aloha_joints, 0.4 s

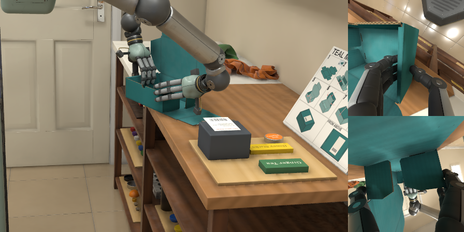R joints 70 26 -112 54 -34 65 -60, 533 -60 942, -35 83 -43, -94 -33 11, 126, tips 0 -93 133, 23 82 142, 0 85 140, -23 79 144. L joints 67 55 -99 115 -42 -17 71, 453 139 928, 18 -41 -90, -37 81 -45, 17, tips 0 16 143, 23 -19 147, 0 -18 147, -23 -18 147. Torso joints 884. Base. Camera 73 -1895 1489, 23 92 -32, 97 -22 5
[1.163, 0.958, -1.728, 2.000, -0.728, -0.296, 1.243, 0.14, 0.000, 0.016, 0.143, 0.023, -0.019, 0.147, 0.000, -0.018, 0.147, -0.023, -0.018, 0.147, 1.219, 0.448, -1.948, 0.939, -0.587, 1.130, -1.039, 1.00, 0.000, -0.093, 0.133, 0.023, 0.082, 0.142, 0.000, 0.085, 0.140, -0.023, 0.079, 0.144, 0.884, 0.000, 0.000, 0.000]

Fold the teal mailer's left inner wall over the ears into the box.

[1.310, 0.598, -1.775, 1.825, -1.232, -0.303, 1.619, 0.03, 0.000, 0.007, 0.140, 0.023, -0.012, 0.145, 0.000, -0.012, 0.145, -0.023, -0.013, 0.145, 1.218, 0.450, -1.946, 0.946, -0.586, 1.124, -1.041, 1.00, 0.000, -0.092, 0.134, 0.023, 0.082, 0.142, 0.000, 0.083, 0.142, -0.023, 0.079, 0.144, 0.885, 0.000, 0.000, 0.000]
